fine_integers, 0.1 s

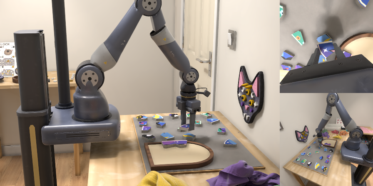R 468 0 78, 0 0 -100, 39 -92 0, 48. Base. Camera 89 -1400 611, 12 96 -26, 99 -13 -1
46796,-29,7792,-30758,-6246,-39,4751,0,0,0

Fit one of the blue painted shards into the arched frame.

46653,-4008,7737,-31393,422,-35,4265,-22,-1,1
